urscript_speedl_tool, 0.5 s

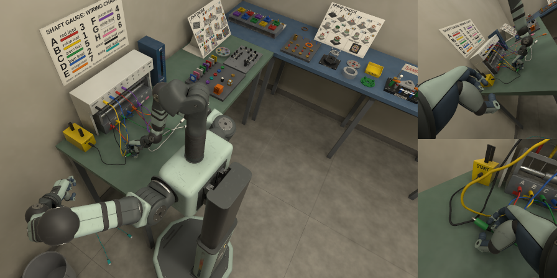R -317 1247 841, -33 85 -42, -78 1 63, 13, tips 14 22 90, 14 57 91, 6 37 63, -8 34 55. L -436 1004 503, 21 91 36, 15 34 -93, 14, tips 14 -21 90, 14 -58 91, 6 -37 62, -8 -34 55. Base. Camera 2106, 7 79 62, 100 -8 0

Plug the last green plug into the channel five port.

speedl(in_tool([0.002, 0.000, 0.000, 0.00, 0.00, 0.00]), a=5) # right
rq_move(246) # right
set_thumb([0.000, 0.003, 0.000]) # right
set_index([0.001, -0.013, -0.001]) # right
set_middle([0.000, 0.000, 0.000]) # right
set_ring([0.000, 0.000, 0.000]) # right
speedl(in_tool([0.000, 0.000, 0.000, 0.00, 0.00, 0.00]), a=5) # left
rq_move(213) # left
set_thumb([0.000, 0.000, 0.000]) # left
set_index([0.000, 0.000, 0.000]) # left
set_middle([0.000, 0.000, 0.000]) # left
set_ring([0.000, 0.000, 0.000]) # left
set_base([0.000, 0.000, 0.000])
